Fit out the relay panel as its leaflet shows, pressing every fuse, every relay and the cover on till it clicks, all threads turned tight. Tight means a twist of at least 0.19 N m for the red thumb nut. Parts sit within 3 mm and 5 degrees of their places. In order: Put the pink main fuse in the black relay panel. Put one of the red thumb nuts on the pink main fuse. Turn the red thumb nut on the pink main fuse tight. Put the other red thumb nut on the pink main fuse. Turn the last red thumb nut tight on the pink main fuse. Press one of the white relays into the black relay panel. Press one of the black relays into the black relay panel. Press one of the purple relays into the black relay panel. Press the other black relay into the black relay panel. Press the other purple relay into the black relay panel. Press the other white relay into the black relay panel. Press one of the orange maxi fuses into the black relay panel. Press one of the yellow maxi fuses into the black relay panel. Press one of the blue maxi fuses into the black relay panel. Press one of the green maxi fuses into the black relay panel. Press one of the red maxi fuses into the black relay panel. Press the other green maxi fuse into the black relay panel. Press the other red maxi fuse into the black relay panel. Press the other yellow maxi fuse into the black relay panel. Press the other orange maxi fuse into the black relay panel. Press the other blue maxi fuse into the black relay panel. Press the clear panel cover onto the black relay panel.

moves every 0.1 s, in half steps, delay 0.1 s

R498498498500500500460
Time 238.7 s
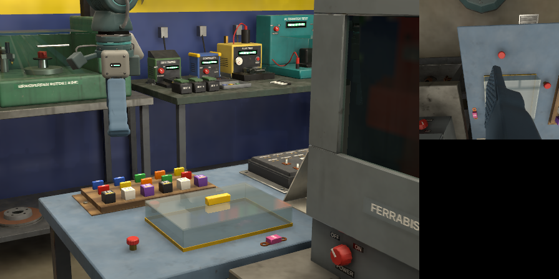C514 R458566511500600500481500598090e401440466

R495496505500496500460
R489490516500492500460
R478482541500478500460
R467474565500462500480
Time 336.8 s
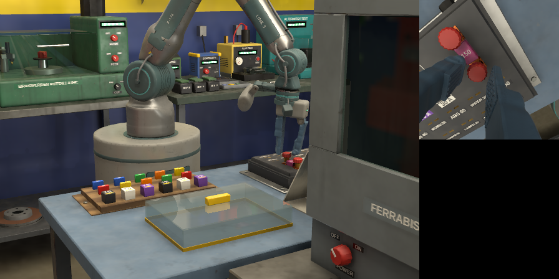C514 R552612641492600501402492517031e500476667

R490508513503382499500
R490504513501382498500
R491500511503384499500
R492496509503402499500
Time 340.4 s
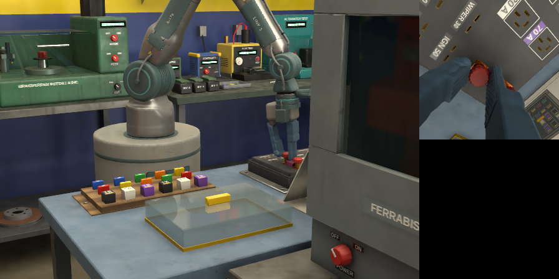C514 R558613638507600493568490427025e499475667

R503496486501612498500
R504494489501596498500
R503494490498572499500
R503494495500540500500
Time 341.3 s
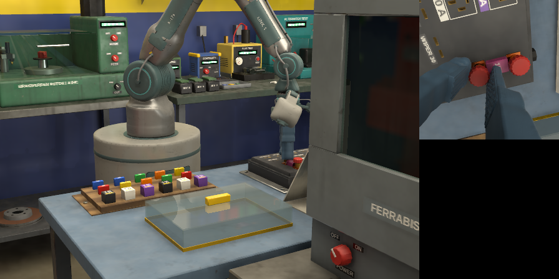C514 R556613637501600490501490400025e501476668

R501498503500474500500
R498498503500450500500
R494498506500422500500
R490498506502400501500
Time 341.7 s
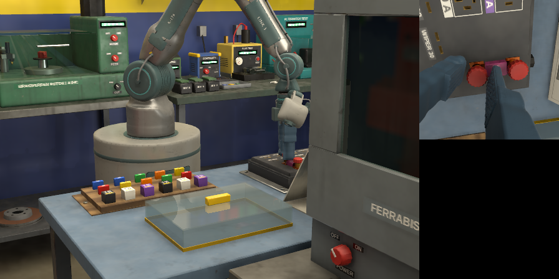C514 R557613637503599490525490404031e500476668

R489498507501388503500
R489496507502384501500
R488496509502384501500
R485496510502384501500
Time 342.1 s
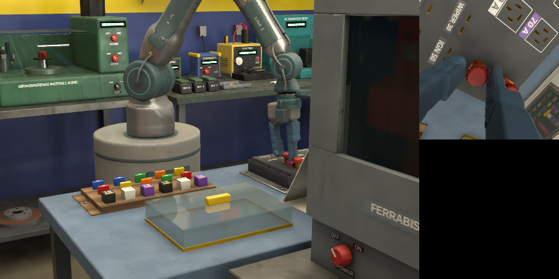C514 R559613638509599495586490449031e499475667

R485498510502386501500
R485498510503386499500
R485498510501386498500
R485496510500384500500
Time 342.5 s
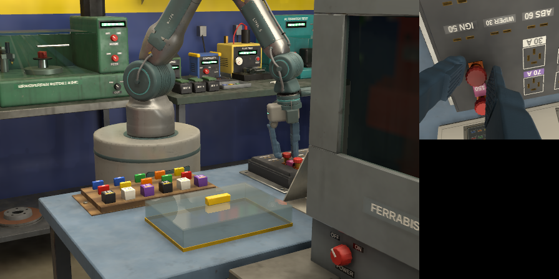C514 R560613642510599503596490527031e499476666

R487492511502384501500
R487488511503384499500
R486484513503386499500
R485482514500386500500
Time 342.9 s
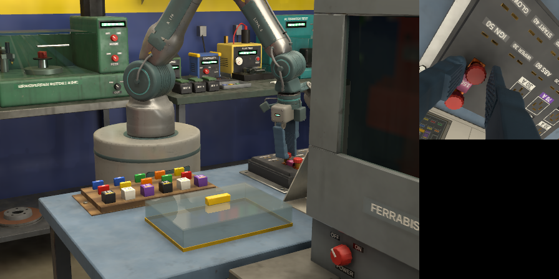C514 R558612644505599509546490588031e499476666

R486488513500386500500
R486494513500386500500
R486498513503386499500
R489498515503384499500
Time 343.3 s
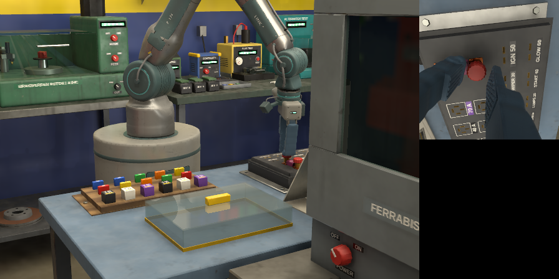C514 R554610644497600509468490594031e500476666

R489498515500384500500
R490498513500386500500
R490504513500386500500
R490510513500386500500
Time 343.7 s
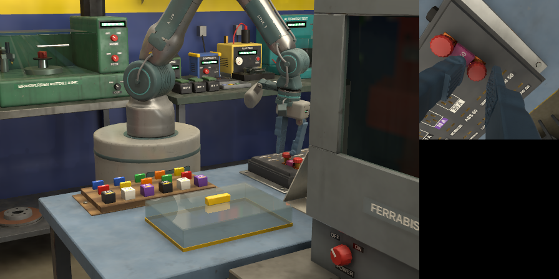C514 R552611642491599504410490541031e501476666

R490512513500386500500
R490508513502386501500
R491504511502386501500
R492500509500390500500
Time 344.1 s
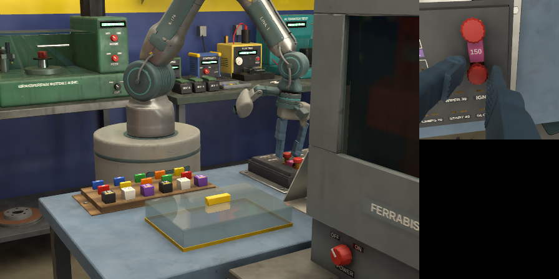C514 R552613639490599496408490463031e502477667

R493496508499406502500
R494496506502428501488
R496496502502460501500
hold
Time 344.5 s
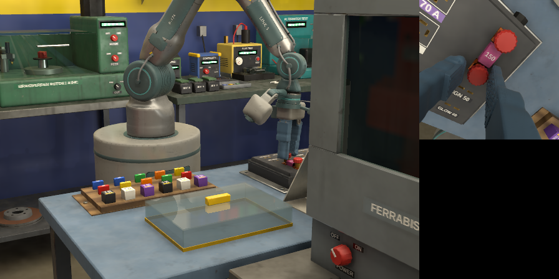C514 R554613637494599491446490417026e502476668

hold
R502498497502506501500
R503498495500526500493
R505498491500550500504
